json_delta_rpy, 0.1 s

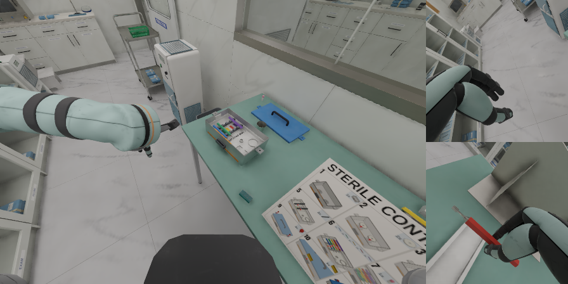R 180 -653 130, 3 -5 -100, -50 87 -6, 0, tips 13 31 104, 13 50 105, 6 37 59. L 381 199 230, 0 0 -100, -64 -76 0, 24, tips 12 -21 105, 18 -57 105, 4 -57 105. Base. Head 0 44. Camera 131 -9 582, 63 1 -78, 0 -100 -1

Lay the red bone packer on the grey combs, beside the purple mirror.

{"right": {"position": {"x": 1.4, "y": 1.0, "z": 0.4}}, "left": {"position": {"x": 1.5, "y": 1.0, "z": -0.8}}, "base": {"forward": 18.5, "left": 16.3, "turn_left": -1.5}}
